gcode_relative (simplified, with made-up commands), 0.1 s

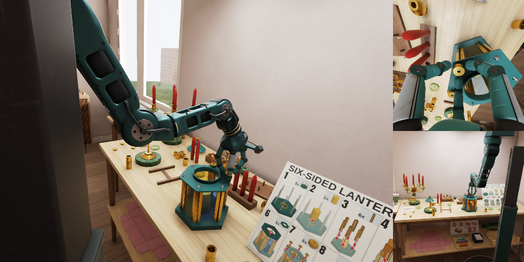R 275 -453 176, 0 -1 -100, -20 98 -1, 34, tips 0 -25 152, 21 12 153, -22 13 153. Base. Camera -343 -199 544, 93 -18 -33, -16 -98 9

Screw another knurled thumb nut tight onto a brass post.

G91 G1 X0.0 Y0.0 Z0.0 A0.0 B-0.1 C-0.6 S24.7
M100 (thumb) 0.0 2.0 0.0
M100 (index) -2.0 -1.0 0.0
M100 (middle) 2.0 -1.0 0.0
